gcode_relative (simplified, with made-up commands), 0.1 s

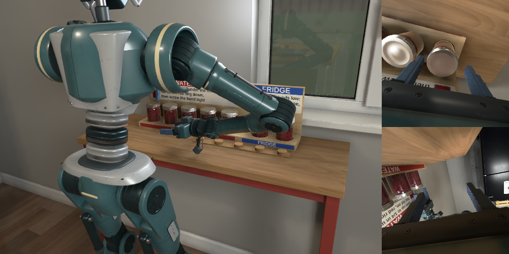R 315 -9 87, 15 97 -18, -99 15 0, 82. L 512 221 142, 1 -1 -100, -1 100 -1, 81. Base. Camera -659 -641 531, 82 45 -36, 47 -88 -5

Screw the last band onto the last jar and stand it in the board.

T1 G91 G1 X-15.2 Y-6.3 Z15.5
T2 G91 G1 X-11.7 Y4.9 Z16.8
